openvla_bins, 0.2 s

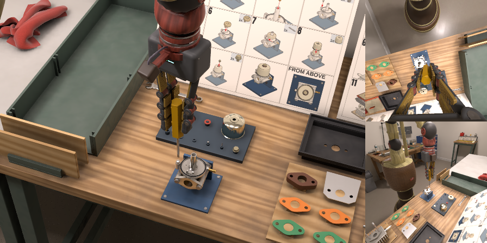R -7 -4 1075, -1 70 71, -84 -40 38, 21. Base. Camera 947, 2 -70 -71

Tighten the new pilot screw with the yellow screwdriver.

128 129 128 128 126 127 22 128 128 128
